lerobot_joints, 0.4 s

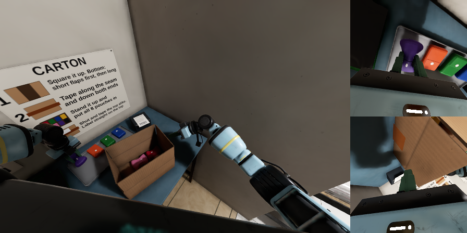R joints 55 7 -51 66 86 -63 -30, 500 95 144, -4 83 -55, -87 24 43, 0. L joints 68 83 -90 88 86 -61 -99, 334 587 69, 0 1 -100, 97 -26 0, 26. Torso joints 518. Base. Head 9 41. Camera 94 13 650, 74 11 -66, 15 -99 0
{"right_j1.pos": 55.4, "right_j2.pos": 6.7, "right_j3.pos": -51.0, "right_j4.pos": 65.9, "right_j5.pos": 86.4, "right_j6.pos": -62.6, "right_j7.pos": -30.4, "right_grip.pos": 0, "left_j1.pos": 68.1, "left_j2.pos": 83.4, "left_j3.pos": -89.6, "left_j4.pos": 88.2, "left_j5.pos": 86.4, "left_j6.pos": -61.4, "left_j7.pos": -99.1, "left_grip.pos": 24, "t1.pos": 517.9, "forward.pos": 0.0, "left.pos": 0.0, "turn_left.pos": 0.0, "pan.pos": 8.5, "tilt.pos": 41.3}

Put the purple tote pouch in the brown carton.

{"right_j1.pos": 55.4, "right_j2.pos": 6.7, "right_j3.pos": -51.0, "right_j4.pos": 65.8, "right_j5.pos": 86.4, "right_j6.pos": -62.6, "right_j7.pos": -30.4, "right_grip.pos": 0, "left_j1.pos": 74.8, "left_j2.pos": 87.6, "left_j3.pos": -81.3, "left_j4.pos": 104.1, "left_j5.pos": 86.4, "left_j6.pos": -77.9, "left_j7.pos": -73.2, "left_grip.pos": 24, "t1.pos": 517.9, "forward.pos": -0.1, "left.pos": 0.0, "turn_left.pos": 0.0, "pan.pos": 8.7, "tilt.pos": 41.4}
